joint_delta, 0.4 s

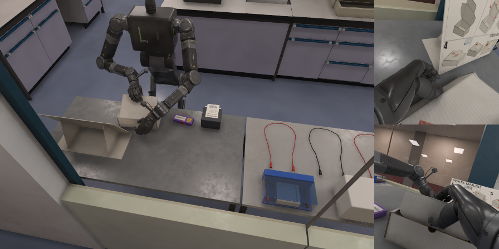R joints 8 31 -55 123 -45 -40 88, 396 0 127, 59 52 -62, 71 2 70, 50, tips 14 13 124, 21 77 125, 5 79 125, -12 81 122, -27 78 109. L joints 50 15 -44 58 75 -64 29, 554 8 64, -43 -66 -62, -90 23 37, 22, tips 15 -29 124, 21 -66 125, 4 -67 125, -12 -67 122, -28 -69 109. Torso joints 384. Base. Camera 1490 495 1236, -64 -12 -76, -17 99 -2

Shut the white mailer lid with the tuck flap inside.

R469489515478425537537499t500502500i500501500m499500500r500499500l499499500 L499501500503499501502505t500505501i500499500m500500500r500500500l500500500 B500500500
